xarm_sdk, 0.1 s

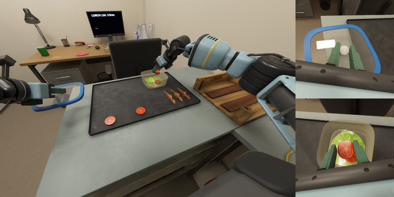R 768 -299 104, 60 22 -77, 33 -94 -1, 40. L 681 191 131, 74 -31 -59, -38 -92 0, 22. Base. Head -22 41. Camera 241 -31 374, 70 -28 -66, -37 -93 0
right.set_servo_cartesian([767.6, -298.7, 103.7, -179.0, -39.9, 18.9])
right.set_gripper_position(307)
left.set_servo_cartesian([680.7, 190.9, 130.6, 179.7, -53.6, -22.2])
left.set_gripper_position(171)
base.move(0.0, 0.0, 0.0)
head.move(-21.6, 41.1)

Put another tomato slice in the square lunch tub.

right.set_servo_cartesian([795.9, -306.4, 101.0, -179.5, -38.7, 16.1])
right.set_gripper_position(302)
left.set_servo_cartesian([680.4, 190.5, 131.0, 179.6, -53.7, -22.2])
left.set_gripper_position(107)
base.move(-0.1, 0.1, 0.0)
